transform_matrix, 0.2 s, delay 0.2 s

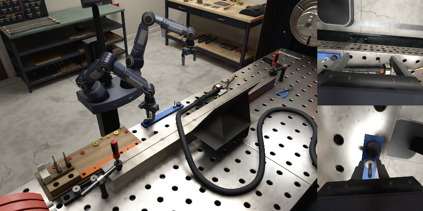R 417 40 894, 0 1 -100, -96 -26 0, 33. L 278 531 1099, 0 0 -100, 0 100 0, 110. Base. Camera 1516 -765 1988, -63 50 -59, 64 77 -2
right matrix: 0.262 -0.965 0.001 0.417 -0.965 -0.262 0.005 0.040 -0.005 -0.002 -1.000 0.894; gripper: 0.033
left matrix: -1.000 0.001 0.003 0.278 0.001 1.000 -0.002 0.531 -0.003 -0.002 -1.000 1.099; gripper: 0.110
base: 0.000 0.000 0.000

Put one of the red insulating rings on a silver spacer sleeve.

right matrix: 0.263 -0.965 0.002 0.415 -0.965 -0.263 0.001 0.023 -0.001 -0.003 -1.000 0.956
left matrix: -1.000 0.002 0.003 0.278 0.002 1.000 -0.003 0.530 -0.003 -0.003 -1.000 1.099
